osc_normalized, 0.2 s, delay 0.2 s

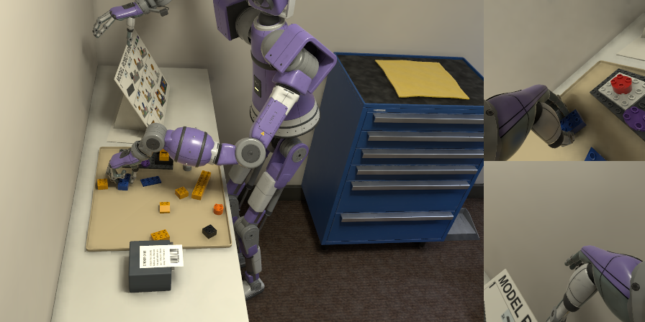R 476 -274 1206, 39 0 -92, 92 0 39, 96, tips 15 -12 123, 21 106 124, 4 106 125, -13 107 122. L 564 85 887, 0 0 -100, -87 50 0, 29, tips 15 -24 125, 24 -69 125, 7 -68 126, -10 -40 66. Base. Camera 905 1318 1990, -42 -66 -62, -88 46 11

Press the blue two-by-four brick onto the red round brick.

[0.000, 0.000, 0.000, 0.000, 0.000, 0.000, -1.00, 0.000, 0.000, 0.000, 0.000, 0.000, 0.000, 0.000, 0.000, 0.000, 0.000, 0.000, 0.000, 0.000, 0.000, 0.000, 0.000, 0.000, 0.000, 0.74, 0.006, -0.070, -0.019, 0.000, 0.030, -0.008, -0.001, 0.028, -0.014, 0.000, 0.004, -0.016, 0.000, 0.000, 0.000]
